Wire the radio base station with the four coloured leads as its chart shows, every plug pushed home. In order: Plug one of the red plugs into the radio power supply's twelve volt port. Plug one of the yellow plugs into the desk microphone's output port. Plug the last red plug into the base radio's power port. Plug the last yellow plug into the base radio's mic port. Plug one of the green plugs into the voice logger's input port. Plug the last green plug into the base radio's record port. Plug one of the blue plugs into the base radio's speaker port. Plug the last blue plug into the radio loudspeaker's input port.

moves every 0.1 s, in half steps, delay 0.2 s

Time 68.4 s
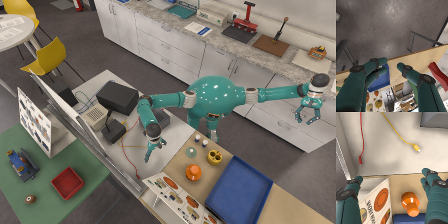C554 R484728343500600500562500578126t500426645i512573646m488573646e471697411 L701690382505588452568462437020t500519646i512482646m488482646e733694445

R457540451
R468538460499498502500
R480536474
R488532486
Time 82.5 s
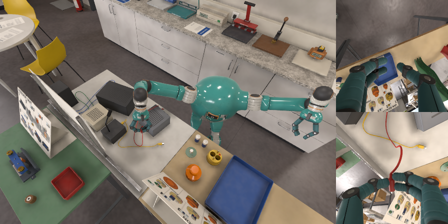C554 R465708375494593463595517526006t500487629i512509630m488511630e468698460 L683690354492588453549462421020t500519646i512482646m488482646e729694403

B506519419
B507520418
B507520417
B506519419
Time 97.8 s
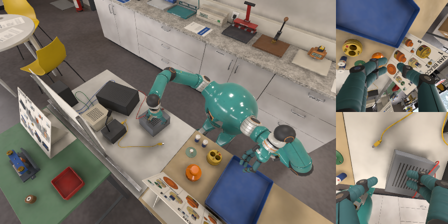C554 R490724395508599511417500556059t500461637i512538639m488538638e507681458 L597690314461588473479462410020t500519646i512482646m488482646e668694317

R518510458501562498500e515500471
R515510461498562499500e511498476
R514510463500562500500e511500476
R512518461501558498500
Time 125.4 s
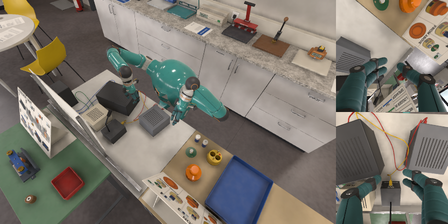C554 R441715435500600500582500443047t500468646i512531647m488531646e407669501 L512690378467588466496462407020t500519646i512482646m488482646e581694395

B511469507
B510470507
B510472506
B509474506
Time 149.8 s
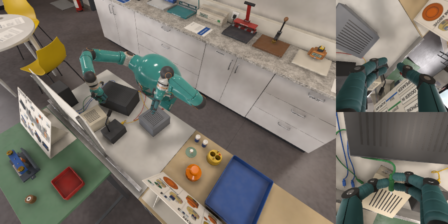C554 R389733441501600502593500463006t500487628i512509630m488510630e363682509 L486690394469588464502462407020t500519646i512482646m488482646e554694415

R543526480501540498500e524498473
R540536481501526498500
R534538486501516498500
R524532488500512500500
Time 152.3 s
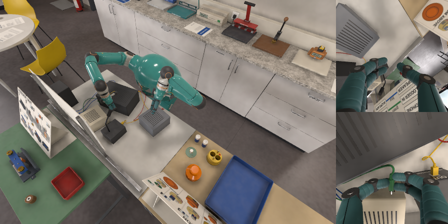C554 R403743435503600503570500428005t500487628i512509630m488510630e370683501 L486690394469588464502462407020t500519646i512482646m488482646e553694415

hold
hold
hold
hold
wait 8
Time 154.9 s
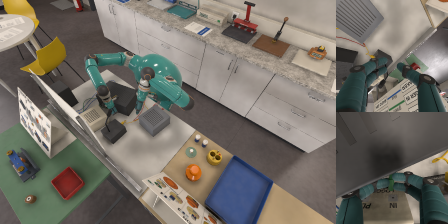C554 R403756435502600503569500428005t500487629i512508630m488509631e367689500 L457690394472593477501476403020t500519646i512482646m488482646e524686405

L386498500514500498500e401472509
L384498498514500498500e391478513
L384500498516498500500
L386502500516498500500
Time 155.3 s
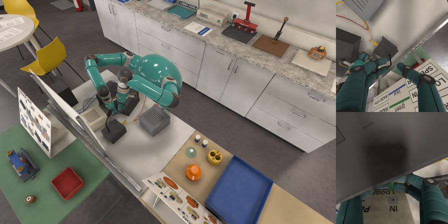C554 R403756435502600501569500428005t500487629i512508630m488509631e367688500 L432690394474596489501488401020t500519646i512482646m488482646e501680406

L390504501516498500500
L393516507513498500500
L398530514513500500500
L406550520
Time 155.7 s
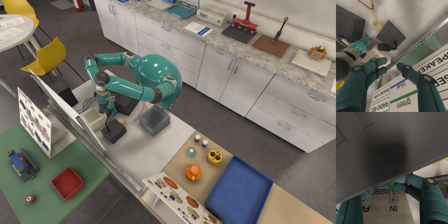C554 R403756435502600501569500428005t500487629i512508630m488509631e367688500 L408690394476597501502501400020t500519646i512482646m488482646e476678415

L415568527504500501500
L427580532502498501500
L434584535
L444584532
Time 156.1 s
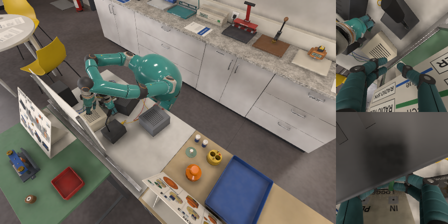C554 R403756435502600501569500428005t500487629i512508630m488509631e367688500 L388702399476597506502507400020t500519646i512482646m488482646e461684421

L454582530502500501500
L466576521
L477568513
L489556507
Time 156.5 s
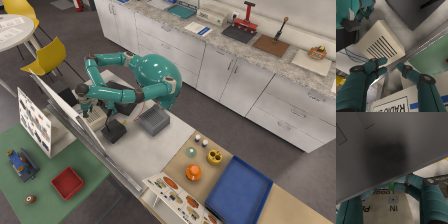C554 R403756435502600501569500428005t500487629i512508630m488509631e367688500 L377720406476597506502507400020t500519646i512482646m488482646e457693419

L498544503
L500526500
hold
hold
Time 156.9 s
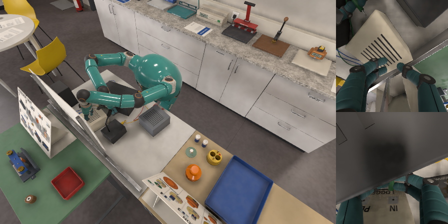C554 R403756435502600501569500428005t500487629i512508630m488509631e367688500 L375731407476597506502507400020t500519646i512482646m488482646e459698416

hold
R495504491500500503500 L501508498
R490506484499500504500 L501516498
R486506482498498503500 L501522498
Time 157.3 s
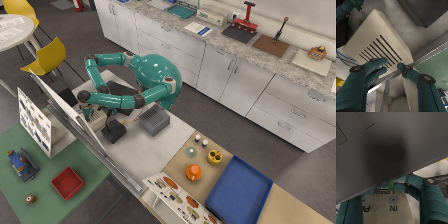C554 R402756435501600501569500428005t500487629i512508630m488509631e367689500 L375732407476597506502507400020t500519646i512482646m488482646e459698415

R485504483498498503500 L500520500
R490504487 L499520502
R492502491 L500520500
R492500494 L500518500
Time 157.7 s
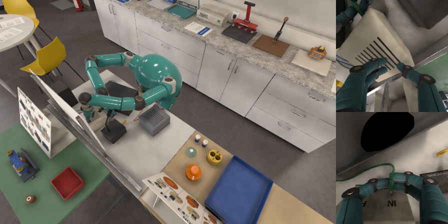C554 R399757431499600500570501428005t500487629i512508630m488509631e368690498 L375737407476597506502507400020t500519646i512482646m488482646e460700414

R491500493 L502522501
Rt500507497i500495498 L502524501
hold
hold
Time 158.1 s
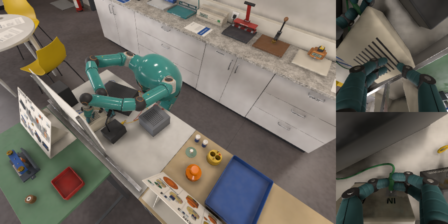C554 R398757430499600500570501429005t500487629i512508630m488509631e368690498 L375737407474597505502506400020t500519645i512482646m488482646e460701413

Lt500497500i500502500m500502500
Lt500495498i500503499m500504499
R494502495499500502500
R489502491498500503500 Lt500495499
R489502489495500503500 Lt500495499i500504500
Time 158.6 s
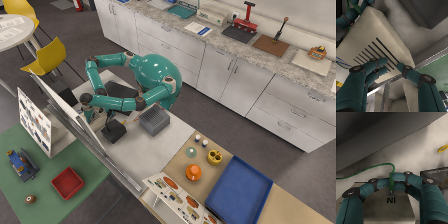C554 R398757430499600500570501429005t500487629i512508630m488509631e368691498 L375737407474597505502506400019t500519645i512482646m488484646e460701413

R487502487495502503500 Lt500495499i500505500m500501500
R483502486496502505500 L500522500
R480502484 Li500503500
R480502484498500503500
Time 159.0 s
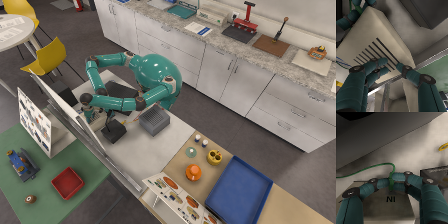C554 R398758429497600498570501429005t500487629i512508630m488509631e368690498 L375738408474597506502507400014t500516644i512484645m488486645e460701413

Lt500501501i500500501m500499500
Li500498502m500498501
Lt500503502
Lt500504502i500497502m500498501
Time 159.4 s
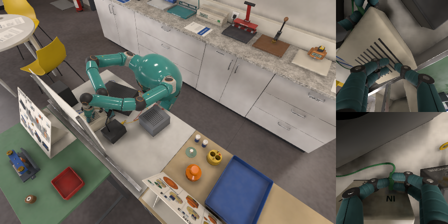C554 R397758429495600497571501429005t500487630i512508630m488509631e369690498 L375738408475597506502507400011t500513643i512486644m488485646e460701413

R481500488
Lm500498500
Lt500505502
R486500489m500493496 Li500497502
R486500492e500496503
R486502492e499496504
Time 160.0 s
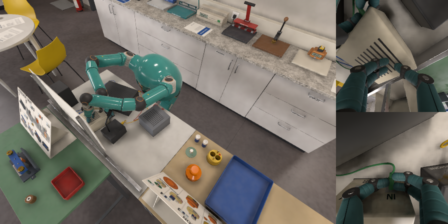C554 R397757429495600497570501429005t500487630i512508630m488509632e368690498 L375738408475597506502507400012t500513643i512486644m488483646e460701413

Re499500502
R487504490
R487502490
hold
hold
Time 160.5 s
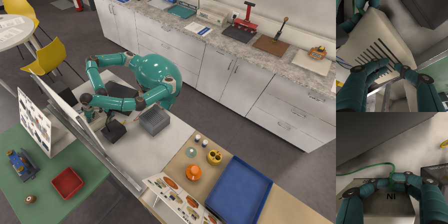C554 R397757428495600497570501429005t500487630i512508630m488509631e369690498 L375738408475597506502507400012t500513643i512486644m488483646e460701413

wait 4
R486502489
R487502490
R489502494
R494502498
R497502500
R500502503500502500500
hold
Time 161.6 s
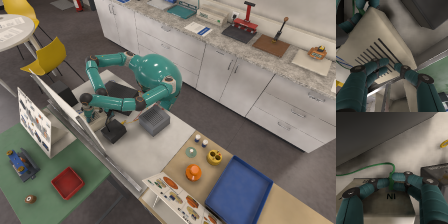C554 R397757429495600496570501429005t500487630i512508630m488509631e368690498 L375738408475597506502507400012t500513643i512485644m488483646e460701413

hold
L501502496
Rt500504497i500499498m500497497 L501480496
Rt500498500i500506500m500504499 L500446500
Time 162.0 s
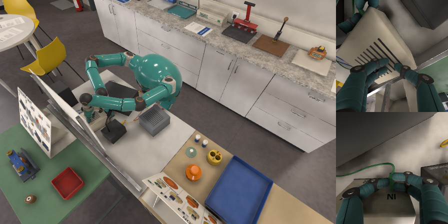C554 R397757429495600496570501428005t500487630i512508630m488509631e368690498 L375738408475597507502507400012t500513643i512485645m488483646e460701413

R500498503t500494501i500510500m500509499 L503416502t500502500i500499500
R503486502t500493501i500510501m500509499 L518402494i500499500
R500500500t500495500m500506500 L497524500t500501500
hold
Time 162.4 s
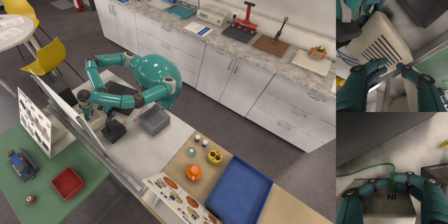C554 R397757429495600496570501428014t500483630i512514630m488515630e368689499 L375725407476597506502507400019t500518645i512483646m488483646e458693418

hold
hold
hold
R503488502 L504484501
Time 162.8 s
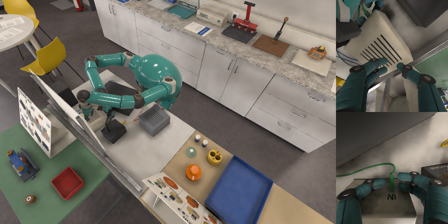C554 R396757429495600496570501428022t500480629i512519631m488519630e368690498 L374730407476597506502507400019t500519645i512482646m488483646e458697416

R504474501 L507462498
R506462505 L515436494
R508456506 L526422490502502501500
R506452505 L543412480
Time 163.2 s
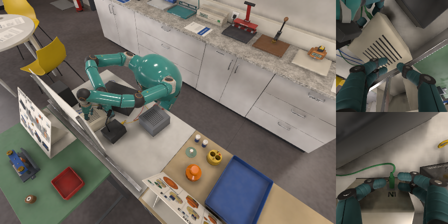C554 R397754429495600496570501428022t500480629i512519631m488519630e369688499 L376725407476597506502507400020t500519645i512482646m488483646e458693418

R503446505502500497500e509476507 L555408472500500500500
R500430510505500494500e510470513 L564408467
R488418519506496492500 L569416467
R460428535504480495500 L577426469498500499500
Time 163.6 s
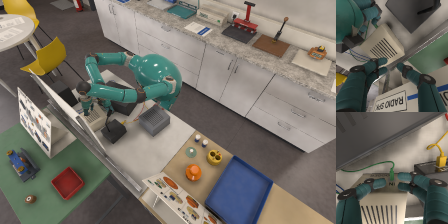C554 R398742431496600497570501428022t500480629i512519631m488519630e370682501 L386706403475597507502508400020t500519645i512482646m488483646e463684419

R432446548502464497500 L588434472496500499500
R414466557503454500500e452498561 L598450478489500501500
R410478559502452501500e452502564 L608464483483500502500
R417484554500452500500e458506561 L614478488482502501500
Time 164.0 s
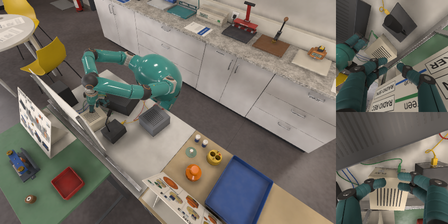C554 R388728439500600499581499442022t500480629i512519631m488519630e363680511 L403690396475597505502505400020t500519645i512482646m488483646e477678415

R422486551500454500500 L616486492483502499500
R433488544502460501500 L613492495484500500500
R443492537502466501500 L615496496483500502500
R455494528502474501500 L616502497483502502500
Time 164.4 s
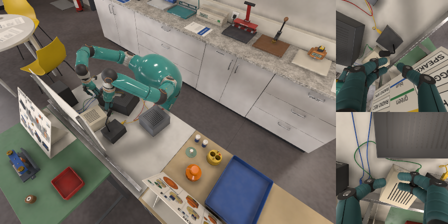C554 R370725451500600499596500473022t500480629i512519631m488519630e355682523 L428686394474596491501491400020t500519645i512482646m488483646e502679407

R466494521500480500500 L615504499484502500500
R480496512500488500500 L616508502484500500500
L613512502485500503500
L607514503486500502500
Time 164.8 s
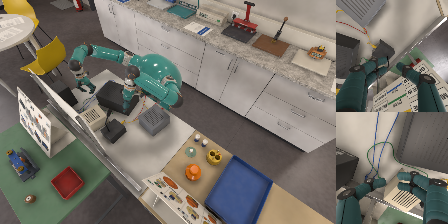C554 R361723456500600500600500491022t500480629i512519631m488519630e352684528 L453686393472594479501478402020t500519645i512482646m488483646e526684406

L599514504487500500500
R500500500 L585512505489502501500
L572510503490500503500
L557508502492500501500
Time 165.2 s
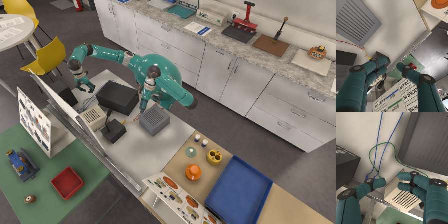C554 R361723456500600500600500492022t500480629i512519631m488519630e352684528 L475689394470590469502468405020t500519645i512482646m488483646e546691411

L543506500
L524502501497500500500
hold
L500500500
